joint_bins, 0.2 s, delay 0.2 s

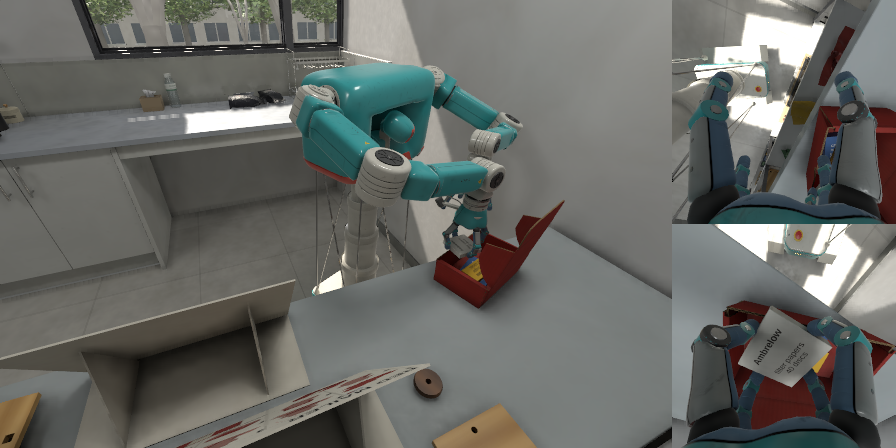R joints 74 31 -78 92 79 -82 20, 441 -81 103, -1 0 -100, 58 82 0, 69, tips 0 -42 123, 41 0 123, 0 40 123, -41 0 123. L joints 59 33 -63 113 -113 99 128, 359 98 115, 0 1 -100, 74 68 1, 126, tips 0 73 123, 73 0 123, 0 -73 123, -73 0 123. Torso joints 497. Base. Camera 677 -797 630, -59 57 -57, 69 72 0

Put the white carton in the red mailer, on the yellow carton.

129 123 128 118 129 129 117 110 128 128 128 128 128 128 128 128 128 128 128 128 128 128 128 128 128 128 128 255 128 128 128 128 128 128 128 128 128 128 128 128 128 128 128 128
